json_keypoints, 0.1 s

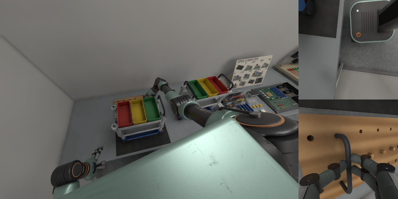R 602 -205 70, 7 49 -87, 16 86 49, 3, tips 0 -10 144, 12 11 146, -12 11 146. L 234 216 136, 3 -16 -99, -99 11 -5, 126, tips 0 102 126, 12 -102 129, -12 -101 130. Base. Head -23 55. Camera 119 -28 828, 53 -22 -82, -39 -92 0
{"right": {"points": [593.3, -263.7, 174.4, 600.1, -215.1, 64.3, 603.8, -195.1, 75.9], "thumb": [0.0, -9.9, 144.5], "index": [11.5, 10.6, 146.4], "middle": [-11.5, 10.5, 146.2]}, "left": {"points": [229.9, 235.8, 254.8, 161.1, 224.1, 132.9, 306.2, 208.5, 140.1], "thumb": [0.0, 101.6, 125.6], "index": [11.5, -101.9, 128.8], "middle": [-11.5, -100.7, 129.6]}, "base": [0.0, 0.0, 0.000], "head": [-0.402, 0.960]}

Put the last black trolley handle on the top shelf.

{"right": {"points": [593.9, -265.5, 196.7, 601.2, -214.5, 87.9, 604.3, -197.5, 97.9], "thumb": [0.0, 13.1, 130.9], "index": [11.5, -8.4, 137.2], "middle": [-11.5, -8.5, 137.0]}, "left": {"points": [229.9, 235.9, 254.7, 161.2, 224.2, 132.7, 306.3, 208.5, 140.1], "thumb": [0.0, 101.5, 125.8], "index": [11.5, -102.1, 128.6], "middle": [-11.5, -101.5, 129.2]}}
